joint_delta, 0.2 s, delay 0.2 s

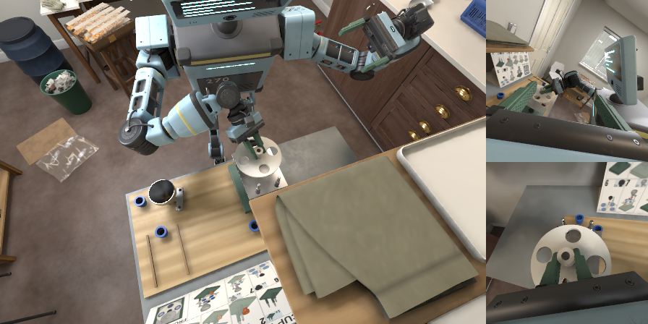R joints 108 17 -69 120 -128 92 61, 480 41 234, 57 35 -74, 54 -84 1, 25. L joints 49 64 36 119 -40 75 -2, 340 325 474, 31 -95 -7, -90 -31 31, 110. Torso joints 397. Base. Camera 849 -69 900, -46 7 -89, 17 99 0

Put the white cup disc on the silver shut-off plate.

R490502492503487494502475
